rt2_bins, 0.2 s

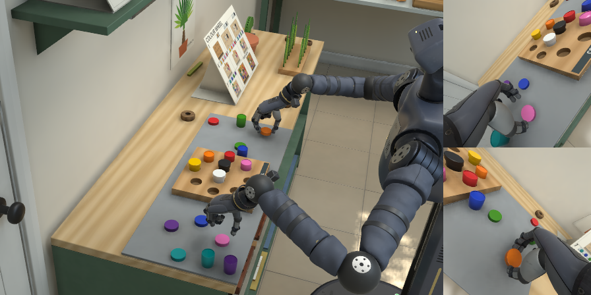R 532 -282 38, 0 0 -100, 99 16 0, 36, tips 15 19 124, 24 70 125, 6 70 125, -10 40 57, -22 41 52. L 526 316 69, 0 0 -100, -94 35 0, 50, tips 15 -14 125, 24 -79 125, 6 -79 126, -10 -40 66, -22 -39 59. Base. Camera 277 1460 1111, 19 -81 -55, -96 -27 7

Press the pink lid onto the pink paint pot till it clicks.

0 142 154 141 128 128 128 199 128 128 128 128 128 128 128 128 128 128 128 128 128 128 128 128 128 128 128 128 128 123 128 128 128 128 128 128 128 128 128 128 128 128 128 128 128 128 128 128
